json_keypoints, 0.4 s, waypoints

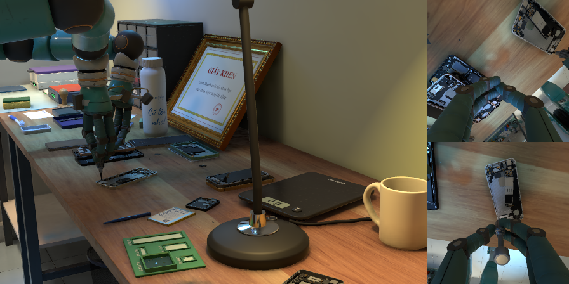R 484 -64 65, 0 0 -100, 22 -98 0, 4, tips 0 -11 145, 12 10 146, -12 11 146. L 552 70 52, -28 -13 -95, -70 -65 30, 0, tips 0 5 145, 12 -3 147, -12 -5 146. Base. Camera 172 -1256 391, 43 87 -25, 90 -45 -2
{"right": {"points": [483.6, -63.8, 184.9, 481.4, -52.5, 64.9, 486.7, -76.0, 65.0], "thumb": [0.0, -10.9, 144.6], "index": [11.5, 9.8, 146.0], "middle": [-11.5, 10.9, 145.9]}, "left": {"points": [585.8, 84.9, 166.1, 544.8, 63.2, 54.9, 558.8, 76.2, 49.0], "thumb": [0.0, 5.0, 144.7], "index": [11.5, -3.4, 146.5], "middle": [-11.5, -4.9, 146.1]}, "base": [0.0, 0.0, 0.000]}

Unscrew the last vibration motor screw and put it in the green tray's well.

{"right": {"points": [483.8, -63.8, 187.3, 481.7, -54.6, 67.2, 486.1, -74.1, 67.3], "thumb": [0.0, 9.8, 133.8], "index": [11.5, -4.2, 140.0], "middle": [-11.5, -8.0, 137.0]}, "left": {"points": [586.1, 84.8, 166.1, 545.1, 63.1, 55.0, 559.0, 76.2, 49.0], "thumb": [0.0, 2.8, 144.2], "index": [11.5, -1.3, 145.9], "middle": [-11.5, -3.8, 145.5]}, "base": [0.2, 0.0, 0.000]}
